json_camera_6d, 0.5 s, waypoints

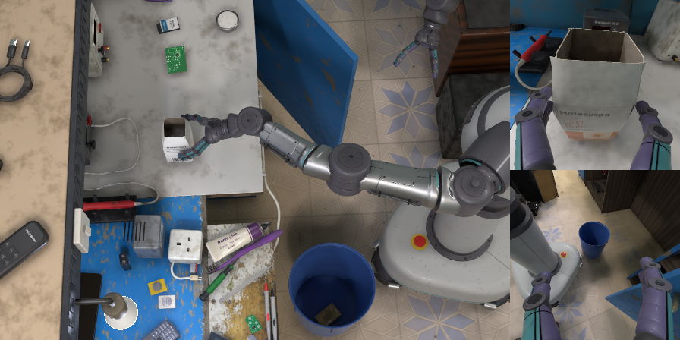R 388 -245 1859, -29 90 32, -95 -30 -4, 83, tips 0 -50 96, 8 49 97, -8 49 97. L -155 -72 1690, -90 17 39, -1 -93 37, 82, tips 0 47 96, 8 -46 97, -8 -46 97. Camera 2367, -2 -37 -93
{"right": {"position": [0.388, -0.245, 1.859], "rotation": [-0.060, 0.313, -0.948, -0.954, -0.296, -0.038], "gripper": 0.083, "thumb": [0.000, -0.050, 0.096], "index": [0.008, 0.049, 0.097], "middle": [-0.008, 0.049, 0.097]}, "left": {"position": [-0.155, -0.072, 1.690], "rotation": [-0.426, -0.333, -0.841, -0.012, -0.927, 0.374], "gripper": 0.082, "thumb": [0.000, 0.047, 0.096], "index": [0.008, -0.046, 0.097], "middle": [-0.008, -0.046, 0.097]}}

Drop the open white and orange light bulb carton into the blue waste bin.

{"right": {"position": [0.388, -0.245, 1.858], "rotation": [-0.059, 0.314, -0.948, -0.954, -0.296, -0.038], "gripper": 0.083, "thumb": [0.000, -0.050, 0.096], "index": [0.008, 0.049, 0.097], "middle": [-0.008, 0.049, 0.097]}, "left": {"position": [-0.155, -0.072, 1.690], "rotation": [-0.426, -0.334, -0.841, -0.012, -0.927, 0.374], "gripper": 0.067, "thumb": [0.000, 0.039, 0.096], "index": [0.008, -0.038, 0.097], "middle": [-0.008, -0.037, 0.097]}}
